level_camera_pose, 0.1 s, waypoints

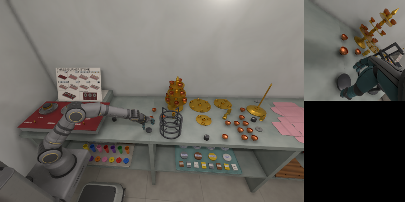R -61 763 680, 0 100 0, 76 0 65, 63, tips 13 1 105, 18 77 105, 3 77 105. Base. Camera 1678, -3 61 79, 100 4 0
R485691420500600500576500565063t500500500i500500500m500500500 B500500500

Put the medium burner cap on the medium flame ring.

R486694420500600500576500565063
